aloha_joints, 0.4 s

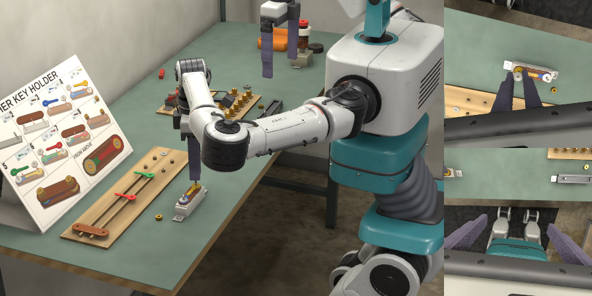R joints 129 9 -84 94 -50 97 -90, 304 27 266, 0 0 -100, 0 -100 0, 128. L joints 101 69 -92 118 -83 95 77, 388 311 74, 1 0 -100, -47 88 0, 18. Torso joints 302. Base. Camera -460 1591 963, 45 -75 -47, -86 -50 -3
[1.760, 1.207, -1.598, 2.064, -1.447, 1.666, 1.347, 0.14, 2.256, 0.154, -1.471, 1.641, -0.874, 1.699, -1.572, 1.00, 0.302, 0.000, 0.000, 0.000]

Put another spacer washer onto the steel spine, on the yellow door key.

[1.758, 1.213, -1.598, 2.064, -1.447, 1.671, 1.338, 0.11, 2.257, 0.153, -1.471, 1.641, -0.874, 1.700, -1.571, 1.00, 0.302, 0.000, 0.000, 0.000]
